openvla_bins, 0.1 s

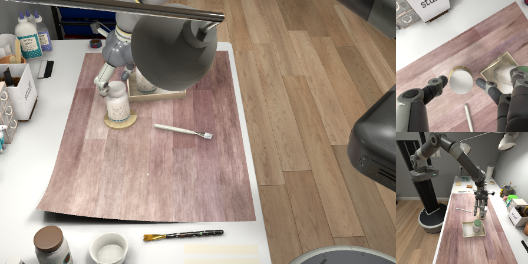R -229 -138 1275, -29 59 75, 53 -55 64, 63, tips 0 -44 176, 30 110 169, 0 42 178, -30 115 165. Camera 1607, 0 -75 -66

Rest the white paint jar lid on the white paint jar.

128 128 128 128 128 128 110 128 128 128 128 131 126 128 128 128 128 128 128
